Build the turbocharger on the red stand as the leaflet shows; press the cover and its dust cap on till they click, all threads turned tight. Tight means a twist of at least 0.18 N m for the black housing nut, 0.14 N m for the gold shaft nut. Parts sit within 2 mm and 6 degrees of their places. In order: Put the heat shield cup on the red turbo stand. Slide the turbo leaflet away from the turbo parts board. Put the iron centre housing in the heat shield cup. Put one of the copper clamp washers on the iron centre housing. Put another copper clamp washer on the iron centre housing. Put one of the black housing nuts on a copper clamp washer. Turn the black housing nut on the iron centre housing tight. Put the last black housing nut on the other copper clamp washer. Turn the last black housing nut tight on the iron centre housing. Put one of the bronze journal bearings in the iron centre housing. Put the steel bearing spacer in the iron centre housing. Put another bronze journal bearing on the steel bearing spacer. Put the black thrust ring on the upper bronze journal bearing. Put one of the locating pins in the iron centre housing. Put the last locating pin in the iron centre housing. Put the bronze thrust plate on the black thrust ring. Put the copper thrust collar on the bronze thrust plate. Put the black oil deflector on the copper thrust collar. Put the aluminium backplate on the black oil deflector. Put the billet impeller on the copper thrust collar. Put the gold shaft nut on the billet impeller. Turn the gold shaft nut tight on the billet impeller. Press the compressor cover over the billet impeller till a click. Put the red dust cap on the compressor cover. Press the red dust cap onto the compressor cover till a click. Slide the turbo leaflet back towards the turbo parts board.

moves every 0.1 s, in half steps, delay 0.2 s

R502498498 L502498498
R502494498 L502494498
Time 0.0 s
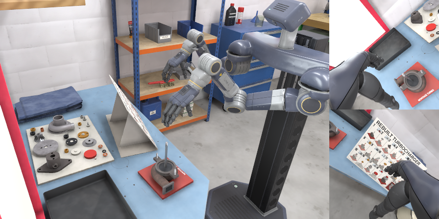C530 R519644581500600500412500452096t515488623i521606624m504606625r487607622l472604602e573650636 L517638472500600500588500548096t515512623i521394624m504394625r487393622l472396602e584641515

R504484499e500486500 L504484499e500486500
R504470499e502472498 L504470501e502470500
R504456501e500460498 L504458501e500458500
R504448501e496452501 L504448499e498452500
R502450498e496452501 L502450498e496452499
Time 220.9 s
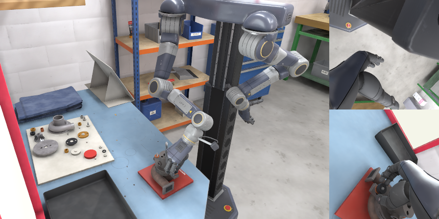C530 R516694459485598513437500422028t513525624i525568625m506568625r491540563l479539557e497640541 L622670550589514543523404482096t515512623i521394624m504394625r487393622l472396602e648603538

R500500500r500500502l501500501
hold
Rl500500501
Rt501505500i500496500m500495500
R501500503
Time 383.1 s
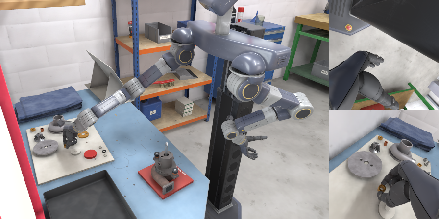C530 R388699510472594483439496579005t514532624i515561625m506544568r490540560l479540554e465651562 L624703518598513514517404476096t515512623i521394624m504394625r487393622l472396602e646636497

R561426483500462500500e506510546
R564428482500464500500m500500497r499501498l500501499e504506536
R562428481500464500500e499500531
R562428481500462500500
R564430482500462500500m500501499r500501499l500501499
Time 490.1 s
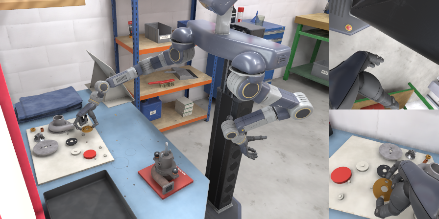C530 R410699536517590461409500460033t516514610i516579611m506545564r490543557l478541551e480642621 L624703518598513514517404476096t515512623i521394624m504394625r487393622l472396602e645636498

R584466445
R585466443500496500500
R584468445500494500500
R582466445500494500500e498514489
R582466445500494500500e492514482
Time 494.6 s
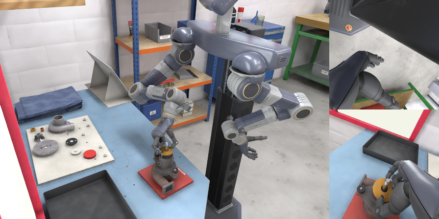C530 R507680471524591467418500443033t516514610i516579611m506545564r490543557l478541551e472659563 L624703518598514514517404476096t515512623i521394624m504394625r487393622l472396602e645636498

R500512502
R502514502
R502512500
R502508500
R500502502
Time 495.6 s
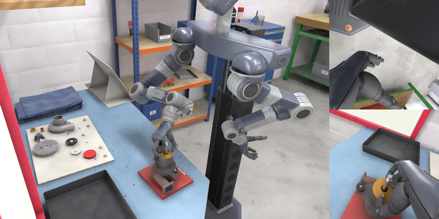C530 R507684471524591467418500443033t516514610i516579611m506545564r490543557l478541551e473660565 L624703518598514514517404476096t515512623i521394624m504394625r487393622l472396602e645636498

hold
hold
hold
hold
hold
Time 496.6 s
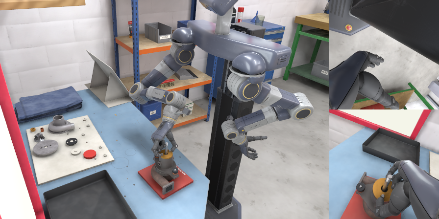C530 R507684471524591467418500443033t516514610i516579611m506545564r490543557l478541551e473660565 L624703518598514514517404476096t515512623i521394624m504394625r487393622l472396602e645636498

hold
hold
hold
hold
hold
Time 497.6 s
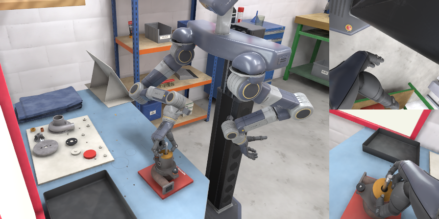C530 R507684471524591467418500443033t516514610i516579611m506545564r490543557l478541551e473660565 L624703518598514514517404476096t515512623i521394624m504394625r487393622l472396602e645636498

hold
hold
hold
hold
hold
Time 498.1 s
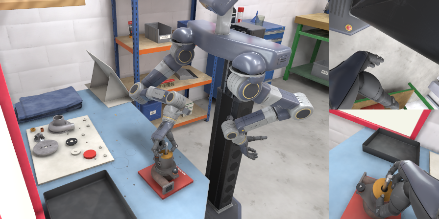C530 R507684471524591467418500443033t516514610i516579611m506545564r490543557l478541551e473660565 L624703518598514514517404476096t515512623i521394624m504394625r487393622l472396602e645636498

hold
hold
hold
hold
hold
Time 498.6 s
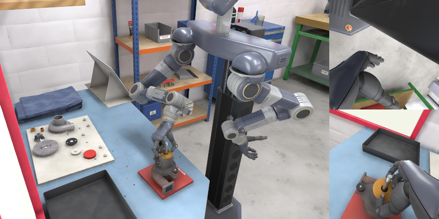C530 R507684471524591467418500443033t516514610i516579611m506545564r490543557l478541551e473660565 L624703518598514514517404476096t515512623i521394624m504394625r487393622l472396602e645636498

hold
hold
hold
hold
hold
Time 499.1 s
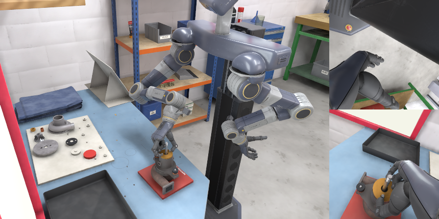C530 R507684471524591467418500443033t516514610i516579611m506545564r490543557l478541551e473660565 L624703518598514514517404476096t515512623i521394624m504394625r487393622l472396602e645636498

hold
hold
hold
hold
hold
hold
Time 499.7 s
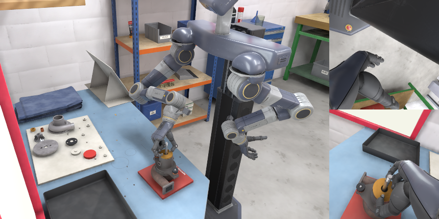C530 R507684471524591467418500443033t516514610i516579611m506545564r490543557l478541551e473660565 L624703518598514514517404476096t515512623i521394624m504394625r487393622l472396602e645636498

hold
hold
hold
hold
hold
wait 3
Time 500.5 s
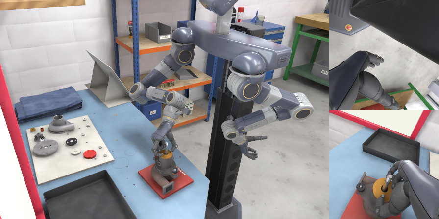C530 R507684471524591467418500443033t516514610i516579611m506545564r490543557l478541551e473660565 L624703518598514514517404476096t515512623i521394624m504394625r487393622l472396602e645636498

hold
hold
hold
Rt499510498i501491498m500500499r500500499
hold
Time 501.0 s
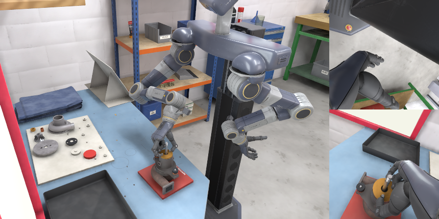C530 R507684471524591467418500443033t516514610i516579611m506545564r490543557l478541551e473660565 L624703518598514514517404476096t515512623i521394624m504394625r487393622l472396602e645636498

hold
hold
Rt500506499i501495499
Rt500501500i500499500
Rt500499502i500501502
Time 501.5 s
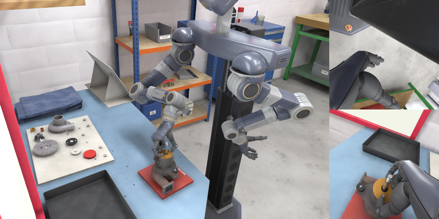C530 R507684471524591467418500443033t515514610i516579611m506545563r490543556l478541551e473660565 L624703518598514514517404476096t515512623i521394624m504394625r487393622l472396602e645636498

Rt500497505i500503505
Rt499496506i500504506
hold
Rt500499502
Rm500499502r500499502l500499501
Rt501500500i500501500m500499505r500497503l501498503
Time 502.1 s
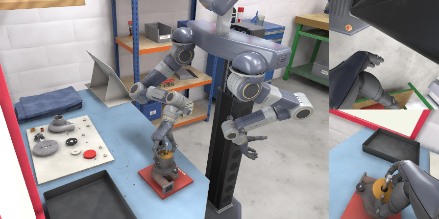C530 R507684471524591467418500443039t514510616i516583617m506545563r490543556l478541551e473660565 L624703518598514514517404476096t515512623i521394624m504394625r487393622l472396602e645636498

Rm500499506r500497503l501498503
Rr500499503
Rt500499500m500500504r500500502l500500502
R502490500i500501500m500500504r500501504l500500502
R502468500m500500504r500500504l500501504
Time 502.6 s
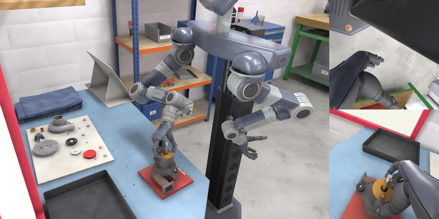C530 R507684471524591467418500443039t515510617i516584617m506544569r490540560l479539554e473660565 L624703518598514514517404476096t515512623i521394624m504394625r487393622l472396602e645636498

R500444502m500500503r500500504l500500503e487482475
R498422502e480470463
R488414508r500500502l500500501e476466468
R469420518m500500501l501500501e475470492
R458436523e477476513
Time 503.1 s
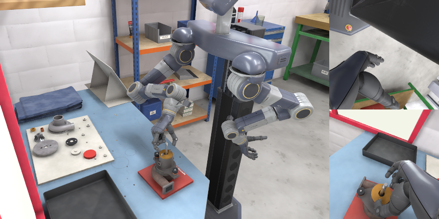C530 R506670472524591466418500443040t515509617i516584617m506544574r490540565l478539558e469654558 L624703518598513514517404476096t515512623i521394624m504394625r487393622l472396602e645636498

R458456521e481482520
R470474516l500500501
R488488508
hold
hold
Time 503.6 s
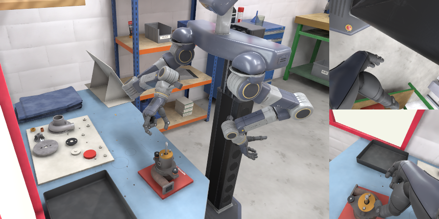C530 R497657476524591467418500443040t515509617i516584617m506544574r490540566l479539559e465650562 L624703518598514514517404476096t515512623i521394624m504394625r487393622l472396602e645636498

hold
B499499503
B497494511
B494487524
B491480537
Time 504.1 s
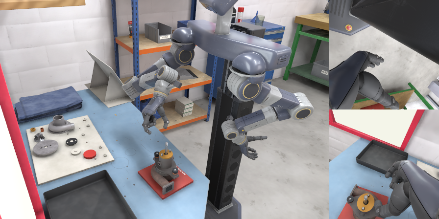C530 R497657476524591467418500442040t515509617i515584617m506544574r490540566l479539560e464650561 L624703519598513515517404476096t515512623i521394624m504394625r487393622l472396602e646636500

B488474549
B486469558
B485466565
B485463570
B484462573
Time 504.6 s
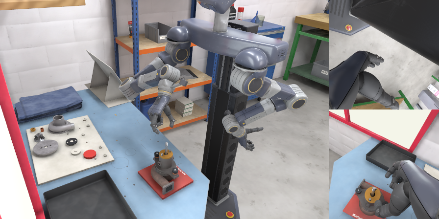C530 R507657479529591471430500429040t515509617i516584617m506544574r490540566l479539560e459650556 L624703544594514532521404479096t515512623i521394624m504394625r487393622l472396602e649636532

B484462573
B484464569
B486466563
B487470556
B489476546
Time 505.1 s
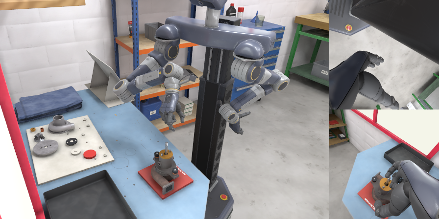C530 R521656487536591480452500412040t515509617i516584617m506544574r490540566l479539560e453650548 L616703581582514556526404486096t515512623i521394624m504394625r487393622l472396602e643636575

B492483534
B495489521
B498496509
hold
hold
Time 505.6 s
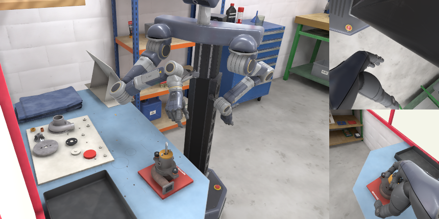C530 R526656492538591485464500407040t515509617i516584617m506544574r490540566l479539560e452650544 L608703598573514566527404489096t515512623i521394624m504394625r487393622l472396602e637636593

hold
hold
hold
R500504503 L500504503
R501518501e500518500 L500518500e500518500
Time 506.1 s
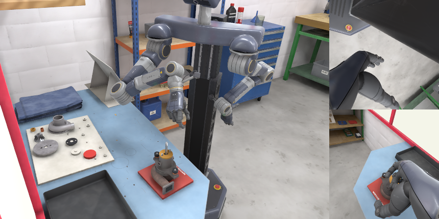C530 R527657492538591486464500407040t515509617i516584617m506544574r490540566l479539560e452650544 L608703597573514567527404489096t515512623i521394624m504394625r487393622l472396602e637636593

R500534500e500534500 L500534500e500536500
R500544500e500544500 L500544500e500544500
R499544501e500544503 L501544501e500544500
R500538503e500540497 L500540503e500540500
R500522503e500528494 L499526501e501528501
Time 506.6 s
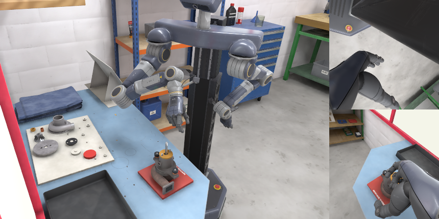C530 R527665492538591486464500407040t515509617i516584617m506544574r490540566l479539560e452659545 L608711597573513566527404489096t515512623i521394624m504394625r487393622l472396602e637645593

R501506501 L500508500
R501500501
hold
hold
hold
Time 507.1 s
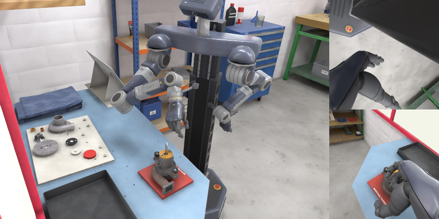C530 R527669492538591486464500407040t515509617i516584617m506544574r490540566l479539560e452663544 L608716597573514567527404489096t515512623i521394624m504394625r487393622l472396602e637649593

hold
Rt500496503i499505504
Rt501490506i499512507
Rt499484507i500514507
Rt498484503i501515502
Rt501490501
Rt500495499
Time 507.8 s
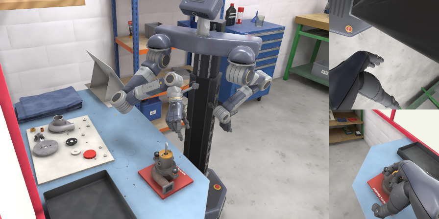C530 R527669492538591486464500407061t515496624i515599625m506544574r490540566l479539560e452663544 L608716597573514567527404489096t515512623i521394624m504394625r487393622l472396602e637649593

hold
Rt500499500
hold
hold
hold
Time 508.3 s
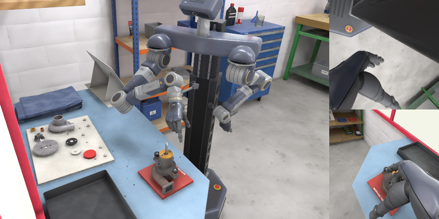C530 R527669492538591486464500407071t515488623i515606623m506544574r490540566l479539560e452663544 L608716597573514567527404489096t515512623i521394624m504394625r487393622l472396602e637649593

hold
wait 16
R469508507501510501500t500511501i500487502
R436518514501520501500t500516501i500482502
R417526517503524500500t500515501i500484501e468522568
R407528521504528502500t499512500i499488500e468520577
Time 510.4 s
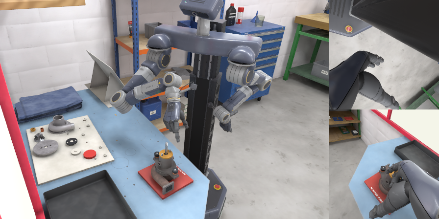C530 R520671493537592483457501410057t516497624i515594625m506544574r490540566l479539560e449665550 L608716597573514567527404489096t515512623i521394624m504394625r487393622l472396602e637649593

R402528521503532503500t499514500i499488500e472518581
R403526520504532504500t500514500i500488500e479516580
R403524520504532504500t500512500i500488500e485512577
R402524518504534504500t500509500i500489500e488510575
R400524519506534503500t500508500i500495500e492508570
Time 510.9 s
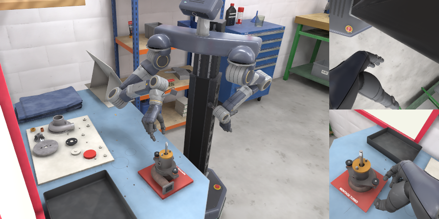C530 R492679498529593477433502426027t515517624i515575625m506544574r490540566l479539560e442670572 L608716598573514567527404489096t515512623i521394624m504394625r487393622l472396602e637649593

R400522519506534503500t500498500e497504564
R402520518504534504500t501509498i501488497m500500499r500500499l500500499e498502557
R402520518504534504500t500502500i500498500m500499500r499500500l500499500e500500550
R403518520504536502500t501509498i501492498m500500499r500500499l500500499e501500542
R402516521503536503500t501518495i502485495m500500497r500500497l500500498e502498534
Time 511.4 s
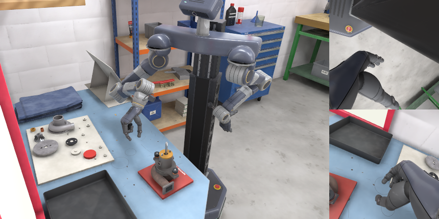C530 R464685503518594473412503452012t515526624i516563624m506544574r490540565l479539559e442671590 L608716598573514567527404489096t515512623i521394624m504394625r487393622l472396602e637649593

R400516519504536504500t500499501i500503501m500500501r500500501l501500500e501498527
R400514519504536504500i499509502e501496521
R402514521506534503500t499489503m500500502r500500502e499494517
R403514522506534503500i499505501l500500501e497494511
R402512524504534504500e496494507
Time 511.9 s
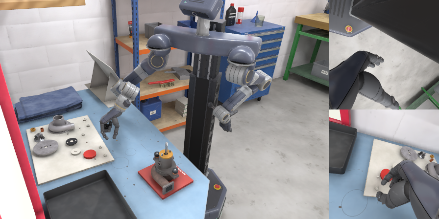C530 R436690508507596472401502484013t515527624i516567625m506543575r490540566l479539559e442670598 L608716598573513566527404489096t515512623i521394624m504394625r487393622l472396602e637649593

R400510525504534504500e493492504
R402510527503534503500e490490501
R404510527503532503500e489488500
R404510529504530504500e489488497
R404508532504530504500e486486494
